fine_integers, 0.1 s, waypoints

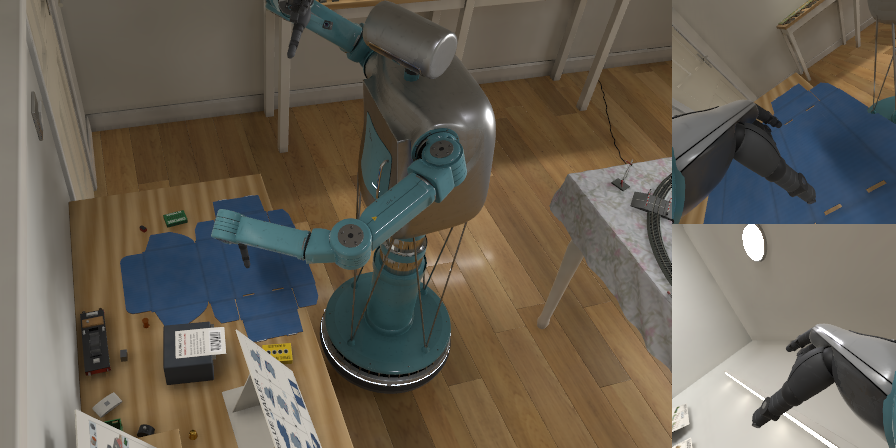R 419 175 741, 37 89 -26, -8 31 95, 72, tips 15 -12 123, 16 105 124, 6 44 74. L 536 135 112, -18 0 -98, -4 100 1, 72, tips 15 12 123, 16 -105 124, 6 -44 74. Base. Camera 744 1349 1453, -25 -66 -71, -96 29 7
41918,17466,74093,2270,22399,16454,7192,1516,-1225,12300,1556,10538,12379,605,4395,7442,53645,13477,11214,638,-29650,-63,7178,1519,1229,12300,1557,-10539,12379,616,-4360,7431,0,0,0

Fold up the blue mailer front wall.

42033,17849,69893,9234,28137,17996,7186,1500,-1198,12309,1590,10561,12424,604,4394,7433,53630,13470,11224,639,-29651,-63,7185,1514,1197,12310,1589,-10565,12423,612,-4385,7436,-24,-5,-1
